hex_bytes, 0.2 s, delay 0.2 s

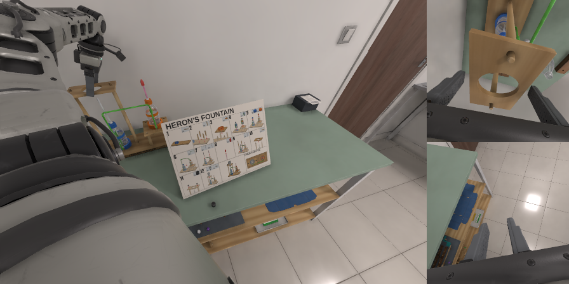R 501 188 -33, 40 82 41, 71 0 -71, 31. L -453 241 558, -38 91 -17, 39 -1 -92, 108. Base. Head 45 43. Camera 569, 0 69 73, 100 0 0

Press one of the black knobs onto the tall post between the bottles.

800800800800800800B6A7FE80F7A8800800800055800800800800800
